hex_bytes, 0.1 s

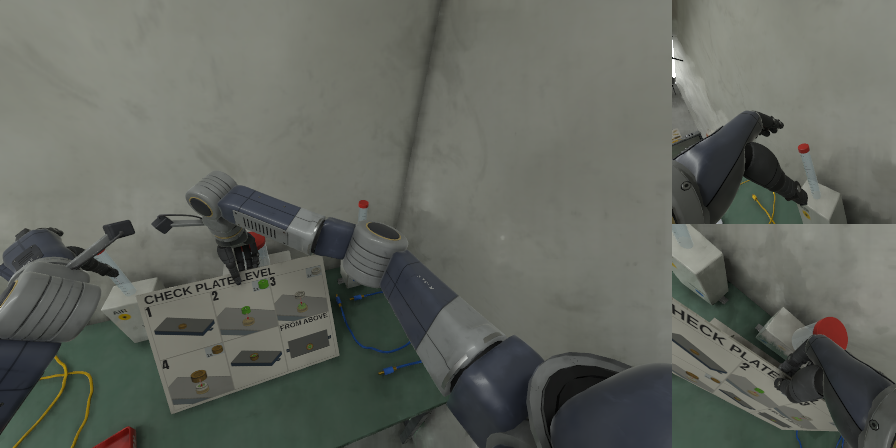R -236 453 379, 14 91 -40, -30 42 85, 0, tips 15 39 124, 21 50 126, 5 51 124, -12 51 122, -28 51 109. L -471 315 319, -34 73 60, 78 57 -25, 96, tips 15 12 123, 21 -106 124, 4 -106 125, -13 -107 122, -28 -104 102. Base. Camera 704, 0 61 79, 100 0 0

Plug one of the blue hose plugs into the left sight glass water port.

7FE7C1801800800800FFF800800800800800800800800800800800800800800800800800800800800800000800800800800800800800800800800800800800800800800800800
